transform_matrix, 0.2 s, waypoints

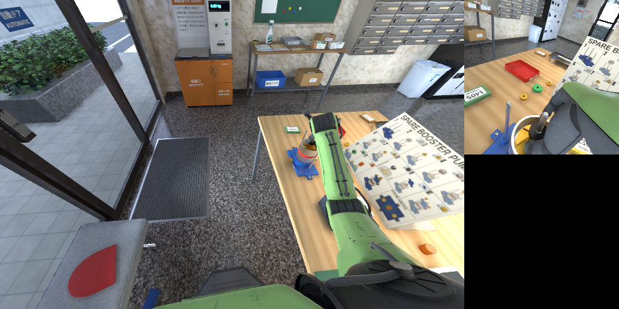R 596 -458 157, 30 6 -95, 21 -98 0, 22, tips 21 21 125, 15 74 126, 7 44 74, -10 40 66. Base. Head -8 48. Camera 128 -12 653, 66 -9 -74, -14 -99 0
matrix: 0.929 0.210 0.305 0.596 0.200 -0.978 0.063 -0.458 0.311 0.003 -0.950 0.157; gripper: 0.022; thumb: 0.021 0.021 0.125; index: 0.015 0.074 0.126; middle: 0.007 0.044 0.074; ring: -0.010 0.040 0.066
base: 0.000 0.000 0.000
head: -0.142 0.838

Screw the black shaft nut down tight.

matrix: 0.929 0.210 0.305 0.596 0.200 -0.978 0.064 -0.458 0.312 0.002 -0.950 0.157; thumb: 0.016 0.021 0.125; index: 0.015 0.073 0.126; ring: -0.010 0.040 0.065
head: -0.144 0.840
